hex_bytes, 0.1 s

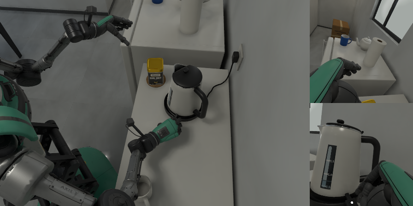R 46 857 479, 34 65 68, 80 -58 16, 0, tips 21 44 80, 17 47 124, 6 43 74, -10 40 66, -22 38 60. L -132 621 749, 82 57 -2, -3 1 -100, 96, tips 15 13 123, 21 -106 124, 4 -106 125, -13 -107 122, -27 -101 104. Camera 927, -3 84 55, 100 4 0

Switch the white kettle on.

7C28A1736800800800FFF800800800800800800800800800800800800800800800800800800800800800000800800800800800800800800800800800800800800800
